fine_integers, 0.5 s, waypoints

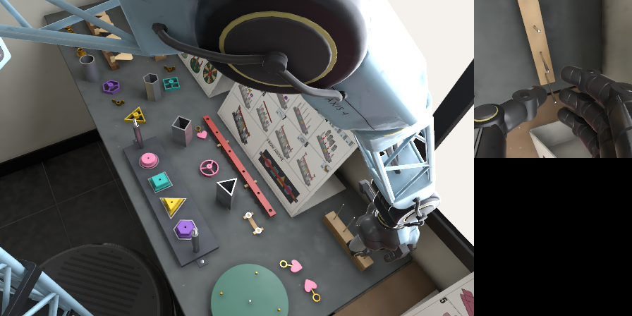R 224 -791 112, 9 -18 -98, 48 -86 20, 14, tips 0 -20 176, 30 17 178, 0 17 178, -30 17 178. Camera -172 -514 905, 57 9 -82, 23 -97 6
22397,-79124,11190,28505,7422,671,1382,0,-1968,17603,3034,1719,17764,0,1744,17765,-3034,1745,17764

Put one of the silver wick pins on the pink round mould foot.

22297,-79151,11247,28506,7420,671,0,0,-1156,17604,3034,897,17850,0,930,17853,-3034,930,17852
